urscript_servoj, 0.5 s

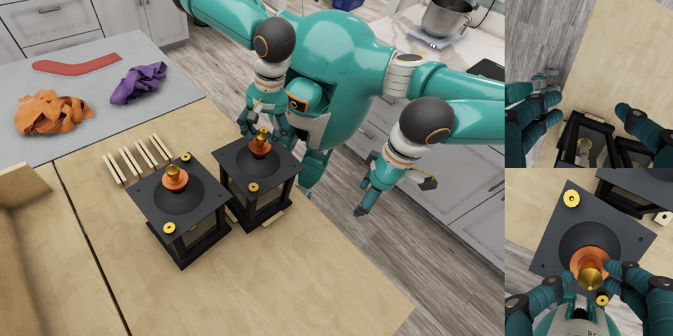R joints 125 40 -82 87 -61 92 -27, 420 6 300, 0 0 -100, 18 -98 0, 33, tips 0 -25 145, 12 25 146, -12 25 147. L joints 108 81 -77 106 -68 97 49, 422 277 267, 0 0 -100, 100 0 0, 59, tips 0 38 145, 12 -38 147, -12 -37 147. Torso joints 479. Base. Camera 827 197 770, -53 -27 -80, -53 85 7
servoj([2.1810, 0.6922, -1.4353, 1.5134, -1.0605, 1.5996, -0.4684]) # right
rq_move(188) # right
set_thumb([0.000, -0.025, 0.145]) # right
set_index([0.012, 0.025, 0.146]) # right
set_middle([-0.012, 0.025, 0.147]) # right
servoj([1.8797, 1.4170, -1.3362, 1.8512, -1.1949, 1.6857, 0.8624]) # left
rq_move(135) # left
set_thumb([0.000, 0.038, 0.145]) # left
set_index([0.012, -0.038, 0.147]) # left
set_middle([-0.012, -0.037, 0.147]) # left
set_torso([0.479])
set_base([0.000, 0.000, 0.0000])

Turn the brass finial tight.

servoj([2.0738, 0.6711, -1.2707, 1.5158, -1.1626, 1.7087, -1.5753]) # right
rq_move(187) # right
servoj([1.8809, 1.4172, -1.3357, 1.8512, -1.1946, 1.6865, 0.8628]) # left
set_thumb([0.000, 0.039, 0.145]) # left
set_index([0.012, -0.039, 0.146]) # left
set_middle([-0.012, -0.038, 0.147]) # left
